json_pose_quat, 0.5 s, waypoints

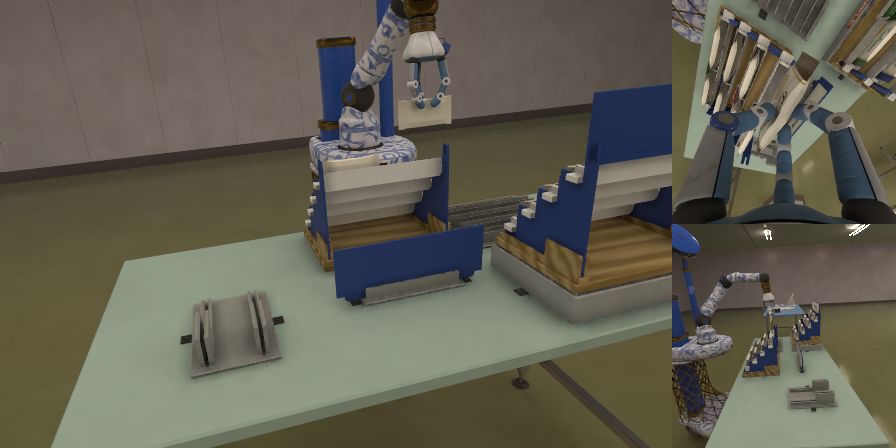R 571 -6 361, 11 0 -99, 99 -2 11, 22, tips 0 -20 147, 15 9 147, -16 9 147. Base. Camera 1552 -500 492, -90 24 -36, 28 96 -7
{"arm": {"position": [0.571, -0.006, 0.361], "rotation": [0.036, 0.714, 0.698, 0.039], "gripper": 0.022, "thumb": [0.000, -0.020, 0.147], "index": [0.015, 0.009, 0.147], "middle": [-0.016, 0.009, 0.147]}, "base": [0.000, 0.000, 0.000]}

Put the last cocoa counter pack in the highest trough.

{"arm": {"position": [0.572, -0.046, 0.293], "rotation": [0.042, 0.713, 0.698, 0.039], "gripper": 0.021, "thumb": [0.000, -0.019, 0.147], "index": [0.015, 0.009, 0.146], "middle": [-0.015, 0.009, 0.147]}}
